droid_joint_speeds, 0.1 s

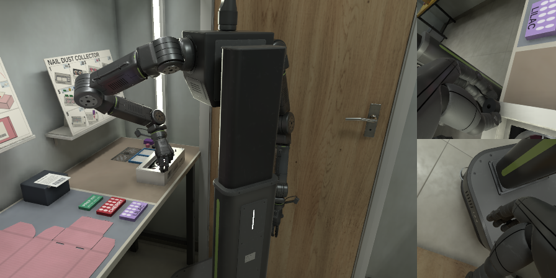R joints 2 22 -118 37 -31 -17 26, 0 -291 511, 28 -49 -82, -41 71 -57, 81, tips 13 -10 103, 18 89 104, 3 90 105, -11 90 102, -24 88 86. L joints 55 52 -111 120 81 -72 -111, 186 201 836, 0 0 -100, 100 1 0, 14, tips 12 -26 104, 20 -53 105, 5 -52 105, -8 -36 47, -18 -35 43. Torso joints 830. Base. Camera -882 587 1400, 81 -46 -36, -48 -88 2

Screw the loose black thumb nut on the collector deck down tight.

[0.01, 0.01, -0.01, 0.03, 0.03, -0.02, -0.02, 0.00, 0.000, 0.000, 0.000, 0.000, 0.000, 0.000, 0.000, 0.000, 0.000, 0.000, 0.000, 0.000, 0.000, 0.000, 0.000, -0.12, 0.55, 0.11, 0.05, 0.29, 0.88, 0.73, 0.81, 0.000, 0.000, 0.000, 0.000, 0.000, 0.000, 0.000, -0.013, 0.001, 0.000, 0.000, 0.000, 0.000, 0.000, 0.000, -0.002, 0.000, 0.000, 0.00]
